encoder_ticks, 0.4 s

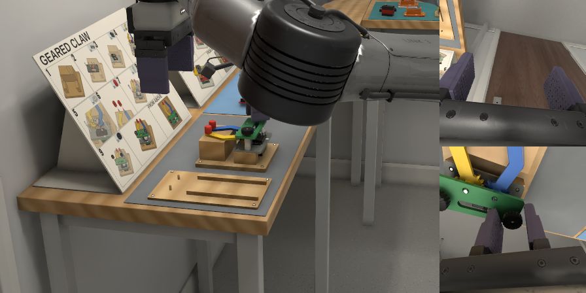R joints 92 43 -103 109 -93 78 38, 491 -186 87, 0 1 -100, 48 -88 0, 31. L joints 108 53 -88 102 105 -104 51, 499 292 315, 0 0 -100, 0 100 0, 94. Torso joints 317. Camera 148 1203 605, 27 -88 -38, -96 -28 -4
3092,2537,879,3293,993,2939,2479,31,3282,2654,1044,3207,3238,868,2624,94,317

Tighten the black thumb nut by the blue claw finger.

3112,2535,859,3293,1003,2928,1881,31,3295,2652,1033,3204,3244,870,2622,94,313
